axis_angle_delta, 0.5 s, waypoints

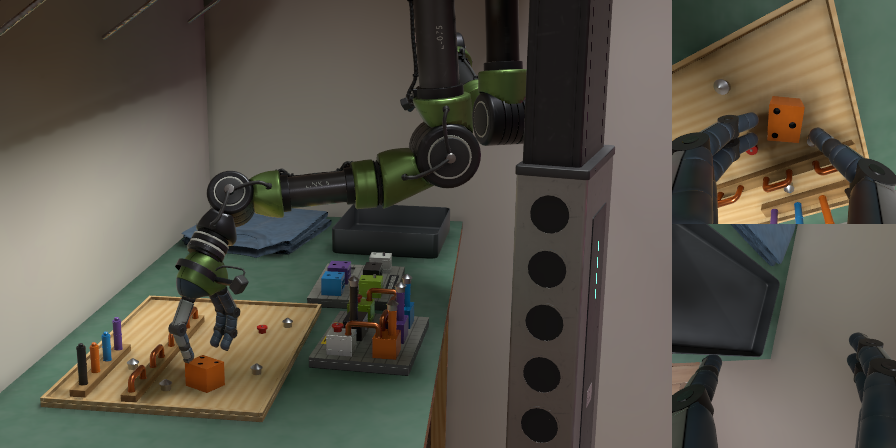R 319 -511 1095, 48 -57 -67, 43 -51 74, 126, tips 0 -75 146, 12 74 147, -12 74 147. L 351 427 896, 0 0 -100, 24 97 0, 52, tips 0 35 146, 12 -34 146, -12 -34 147. Base. Camera -454 1718 1481, 39 -88 -25, -91 -41 0

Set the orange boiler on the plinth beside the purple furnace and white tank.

right position: 0.0 0.0 0.0; rotation: 0.99 0.15 0.02 0.1; thumb: 0.0 0.0 0.0; index: 0.0 0.0 0.0; middle: 0.0 0.0 0.0
left position: 0.1 0.0 -3.2; rotation: 0.91 0.41 -0.04 0.5; gripper: 5.3; index: 0.0 -0.1 0.0; middle: 0.0 -0.1 0.0
base: 0.0 0.0 0.0
